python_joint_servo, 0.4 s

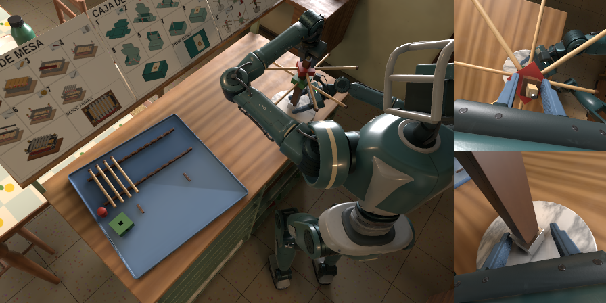R joints 51 13 -68 70 98 -45 -59, 497 119 860, 3 85 -52, 100 -4 0, 67. L joints 92 40 -73 101 -89 89 14, 496 116 1100, 22 -25 -94, -74 -67 0, 38. Torso joints 411. Base. Camera -382 544 1916, 53 -10 -84, -11 -99 4
right.servo_j([0.888, 0.224, -1.189, 1.221, 1.703, -0.782, -1.024])
right.gripper.move(0.067)
left.servo_j([1.608, 0.692, -1.274, 1.755, -1.557, 1.545, 0.240])
left.gripper.move(0.038)
torso.move(0.411)
base.move(0.000, 0.000, 0.000)

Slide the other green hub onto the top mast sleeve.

right.servo_j([0.883, 0.211, -1.220, 1.182, 1.670, -0.784, -1.024])
left.servo_j([1.674, 0.713, -1.226, 1.740, -1.485, 1.625, 0.222])
torso.move(0.409)
